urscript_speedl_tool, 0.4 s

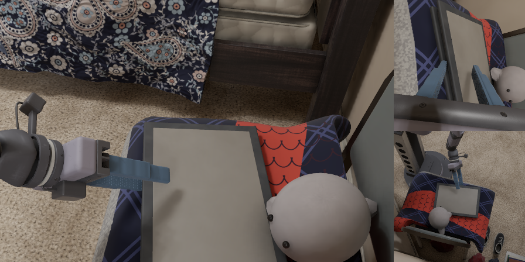R -52 553 444, 73 59 35, 68 -68 -27, 55. Camera 1146, 3 70 71, 100 -5 0

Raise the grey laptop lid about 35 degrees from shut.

speedl(in_tool([-0.003, -0.002, -0.004, -0.07, 0.13, 0.16]), a=5)
rq_move(148)
